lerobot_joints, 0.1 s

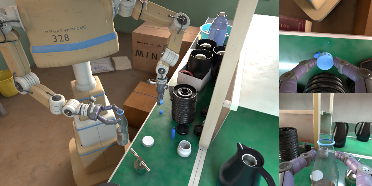R joints 7 3 -41 78 -17 8 94, 397 96 210, 55 84 -5, 84 -55 0, 34, tips 0 -25 146, 0 25 146. L joints 49 64 -90 107 -57 -27 83, 248 389 73, 0 0 -100, -74 67 0, 25, tips 0 20 145, 0 -22 146. Torso joints 619. Camera 1020 -46 861, -72 28 -63, 38 93 -2
{"right_j1.pos": 7.3, "right_j2.pos": 3.3, "right_j3.pos": -40.7, "right_j4.pos": 77.7, "right_j5.pos": -17.0, "right_j6.pos": 7.9, "right_j7.pos": 94.1, "right_grip.pos": 27, "right_thumb_x.pos": 0.0, "right_thumb_y.pos": -24.9, "right_thumb_z.pos": 145.5, "right_index_x.pos": 0.0, "right_index_y.pos": 25.3, "right_index_z.pos": 146.0, "left_j1.pos": 49.4, "left_j2.pos": 63.5, "left_j3.pos": -90.0, "left_j4.pos": 106.5, "left_j5.pos": -57.4, "left_j6.pos": -26.7, "left_j7.pos": 82.8, "left_grip.pos": 20, "left_thumb_x.pos": 0.0, "left_thumb_y.pos": 20.1, "left_thumb_z.pos": 145.3, "left_index_x.pos": 0.0, "left_index_y.pos": -21.6, "left_index_z.pos": 146.0, "t1.pos": 618.6}

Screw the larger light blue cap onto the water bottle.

{"right_j1.pos": 7.2, "right_j2.pos": 3.3, "right_j3.pos": -40.7, "right_j4.pos": 77.8, "right_j5.pos": -17.0, "right_j6.pos": 7.8, "right_j7.pos": 94.1, "right_grip.pos": 15, "right_thumb_x.pos": 0.0, "right_thumb_y.pos": -3.9, "right_thumb_z.pos": 137.6, "right_index_x.pos": 0.0, "right_index_y.pos": -5.6, "right_index_z.pos": 133.0, "left_j1.pos": 53.9, "left_j2.pos": 58.7, "left_j3.pos": -87.0, "left_j4.pos": 109.6, "left_j5.pos": -67.9, "left_j6.pos": -26.6, "left_j7.pos": 100.5, "left_grip.pos": 8, "left_thumb_x.pos": 0.0, "left_thumb_y.pos": -2.1, "left_thumb_z.pos": 135.3, "left_index_x.pos": 0.0, "left_index_y.pos": 11.9, "left_index_z.pos": 129.5, "t1.pos": 618.6}
